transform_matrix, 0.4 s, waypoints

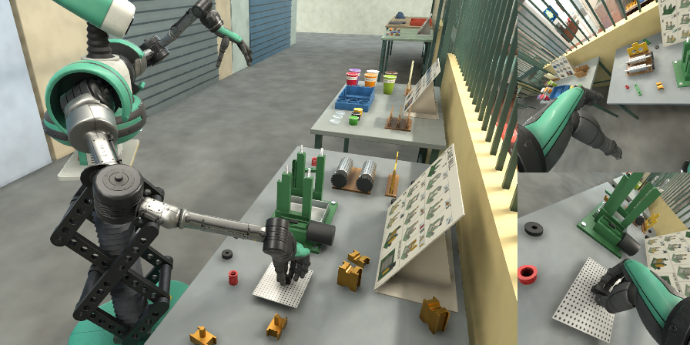R 475 -442 35, 0 0 -100, 53 85 0, 13, tips 15 33 125, 21 61 126, 4 62 125, -12 55 122, -28 57 110. L 423 300 425, -1 -1 -100, -100 -8 1, 96, tips 15 12 123, 21 -106 124, 4 -106 125, -13 -107 122, -28 -104 102. Base. Camera 305 -1187 706, 13 89 -44, 99 -14 -1
right matrix: -0.847 0.532 -0.003 0.475 0.532 0.847 -0.003 -0.442 0.001 -0.004 -1.000 0.035; gripper: 0.013; thumb: 0.015 0.033 0.125; index: 0.021 0.061 0.126; middle: 0.004 0.062 0.125; ring: -0.012 0.055 0.122; little: -0.028 0.057 0.110
left matrix: 0.079 -0.997 -0.005 0.423 -0.997 -0.079 -0.006 0.300 0.006 0.006 -1.000 0.425; gripper: 0.096; thumb: 0.015 0.012 0.123; index: 0.021 -0.106 0.124; middle: 0.004 -0.106 0.125; ring: -0.013 -0.107 0.122; little: -0.028 -0.104 0.102
base: 0.000 0.000 0.000

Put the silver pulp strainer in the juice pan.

right matrix: -0.847 0.532 -0.002 0.475 0.532 0.847 -0.002 -0.441 0.001 -0.003 -1.000 0.035; gripper: 0.028; thumb: 0.015 0.025 0.124; index: 0.021 0.069 0.125; middle: 0.004 0.067 0.125; ring: -0.012 0.068 0.122; little: -0.027 0.069 0.110
